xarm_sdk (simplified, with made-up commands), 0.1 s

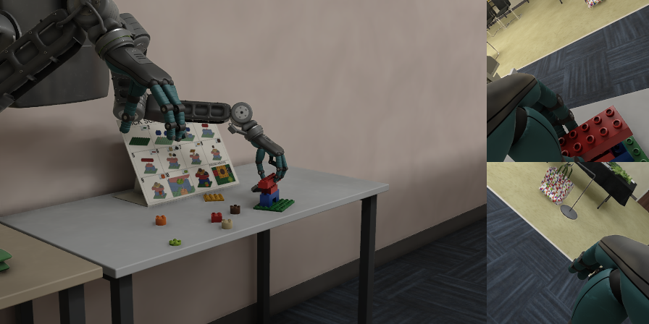R 563 -298 1137, 0 0 -100, 100 0 0, 96, tips 15 -12 123, 21 106 124, 4 106 125, -13 107 122. L 266 652 832, 2 -2 -100, -99 -16 -2, 26, tips 15 -25 124, 24 -66 126, 6 -66 125, -10 -42 56. Base. Camera 1265 -1163 1308, -51 84 -20, 86 52 0
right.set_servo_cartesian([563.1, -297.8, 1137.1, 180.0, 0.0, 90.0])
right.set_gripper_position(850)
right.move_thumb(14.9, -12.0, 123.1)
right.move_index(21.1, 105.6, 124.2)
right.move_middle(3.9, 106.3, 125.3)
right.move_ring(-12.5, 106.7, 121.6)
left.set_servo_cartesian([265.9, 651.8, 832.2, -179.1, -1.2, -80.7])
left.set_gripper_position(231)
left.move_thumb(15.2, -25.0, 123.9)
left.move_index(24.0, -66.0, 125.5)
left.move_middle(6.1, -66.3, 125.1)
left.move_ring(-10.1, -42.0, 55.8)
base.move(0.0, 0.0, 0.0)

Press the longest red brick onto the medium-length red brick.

right.set_servo_cartesian([563.0, -297.9, 1136.8, 180.0, 0.0, 90.0])
left.set_servo_cartesian([265.5, 652.0, 830.8, -179.1, -1.2, -80.6])
left.set_gripper_position(103)
left.move_thumb(17.2, -46.8, 117.0)
left.move_index(21.9, -54.4, 122.4)
left.move_middle(5.7, -55.1, 121.0)
left.move_ring(-10.0, -41.7, 56.5)
